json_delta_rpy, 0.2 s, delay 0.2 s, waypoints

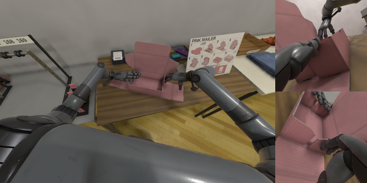R 555 -159 830, 11 1 -99, 40 91 6, 96, tips 17 -13 122, 29 105 123, 6 107 125, -18 107 121. L 532 158 790, 0 -60 -80, -32 76 -57, 27, tips 57 -103 74, 33 -141 99, 6 -153 101, -22 -144 97. Base. Head 12 58. Camera 113 12 1369, 52 11 -85, 20 -98 0

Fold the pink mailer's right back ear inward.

{"right": {"position": {"x": -12.0, "y": 58.8, "z": 0.0}, "rotation": {"roll": -0.9, "pitch": -1.8, "yaw": 8.2}, "thumb": {"thumb_x": 0.7, "thumb_y": 0.5, "thumb_z": -0.2}, "index": {"index_x": 0.3, "index_y": 1.5, "index_z": -0.5}, "middle": {"middle_x": 0.0, "middle_y": 0.5, "middle_z": -0.3}, "ring": {"ring_x": 0.1, "ring_y": 1.0, "ring_z": -0.3}}, "left": {"position": {"x": -2.8, "y": 2.0, "z": -21.2}, "rotation": {"roll": 1.2, "pitch": 1.9, "yaw": 0.2}, "grip": 0.31, "thumb": {"thumb_x": 4.8, "thumb_y": 2.2, "thumb_z": 0.9}, "index": {"index_x": -0.2, "index_y": -1.4, "index_z": -2.2}, "middle": {"middle_x": 0.0, "middle_y": 0.8, "middle_z": 0.6}, "ring": {"ring_x": 1.1, "ring_y": 4.7, "ring_z": 5.7}}}
